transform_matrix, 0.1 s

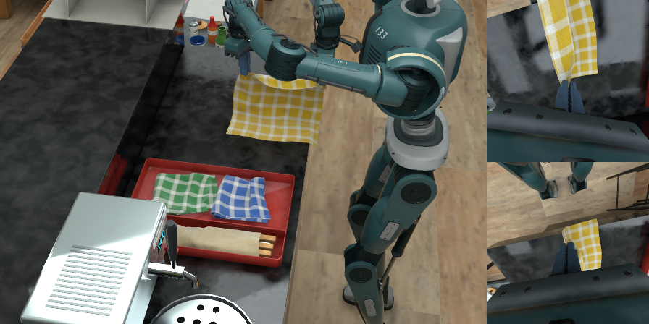R 259 0 154, 0 1 -100, 0 100 1, 3. L 482 0 163, -10 1 -99, 45 89 -4, 3. Base. Camera 247 1701 1359, 10 -73 -67, -99 -15 1
right matrix: -1.000 0.000 0.005 0.259 0.000 1.000 0.006 0.000 -0.005 0.006 -1.000 0.154; gripper: 0.003
left matrix: -0.887 0.450 -0.103 0.482 0.452 0.892 0.010 0.000 0.096 -0.038 -0.995 0.163; gripper: 0.003
base: 0.000 0.000 0.000

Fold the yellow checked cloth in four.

right matrix: -1.000 0.000 0.005 0.259 0.000 1.000 0.006 -0.010 -0.005 0.006 -1.000 0.143; gripper: 0.004
left matrix: -0.887 0.450 -0.102 0.482 0.452 0.892 0.008 -0.012 0.094 -0.039 -0.995 0.153; gripper: 0.004
